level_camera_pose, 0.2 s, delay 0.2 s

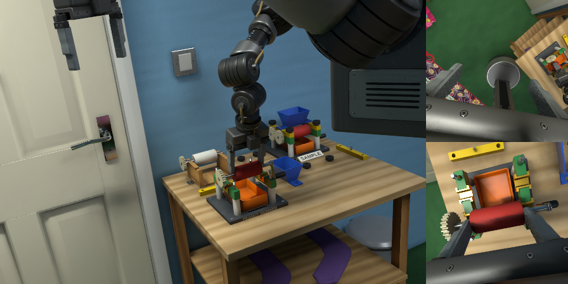R 40 472 1087, -10 97 23, 91 0 41, 84. L -229 93 791, 0 100 0, 53 0 85, 110. Base. Camera 611, -4 34 94, 99 12 0
R510618522490597523591500541084 L443523448500600500553500585110 B500500500

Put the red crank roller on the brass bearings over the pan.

R510618522490597523591500541075
